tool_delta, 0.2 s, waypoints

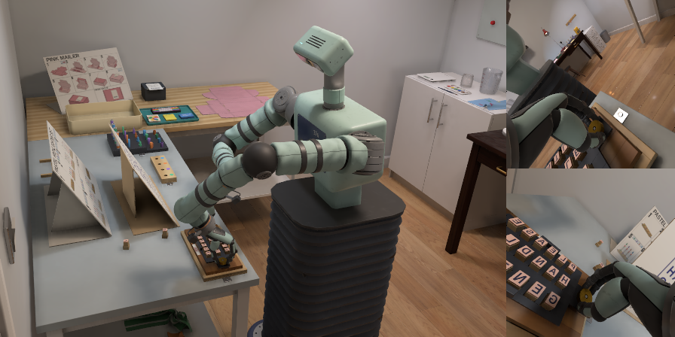R -118 925 1441, 0 100 0, -98 0 -22, 19, tips 11 23 104, 21 54 105, 6 55 104. L -41 925 1255, 0 100 -1, -98 0 -20, 18, tips 14 -23 104, 20 -54 105, 5 -54 105. Base. Camera 970, 2 44 90, 100 -5 0

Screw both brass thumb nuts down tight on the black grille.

R501500499500500500486t504513497i499495499m499496499 L499500500500500500485t497487496i499506498m500507497 B500500500
